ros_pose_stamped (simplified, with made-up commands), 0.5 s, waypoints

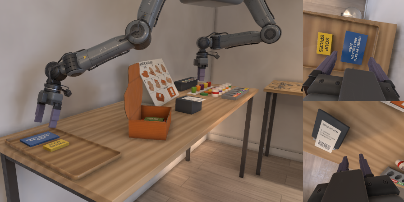R 176 -159 178, 0 -1 -100, 85 -53 0, 34. L 175 735 72, -10 31 -95, 96 29 0, 94. Base. Camera -834 949 402, 78 -57 -24, -59 -81 2
right_pose: {position: {x: 0.1765, y: -0.1592, z: 0.1779}, orientation: {x: 0.876, y: 0.482, z: -0.001, w: 0.003}}
right_gripper: {position: 0.0339}
left_pose: {position: {x: 0.1751, y: 0.7352, z: 0.0724}, orientation: {x: -0.588, y: -0.792, z: -0.097, w: 0.134}}
left_gripper: {position: 0.0940}
base: {forward: 0.0000, left: 0.0000, turn_left: 0.000}

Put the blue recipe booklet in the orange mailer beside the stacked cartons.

right_pose: {position: {x: 0.1765, y: -0.1593, z: 0.1779}, orientation: {x: 0.876, y: 0.482, z: -0.001, w: 0.003}}
left_pose: {position: {x: 0.1705, y: 0.7509, z: 0.0227}, orientation: {x: -0.595, y: -0.787, z: -0.098, w: 0.133}}
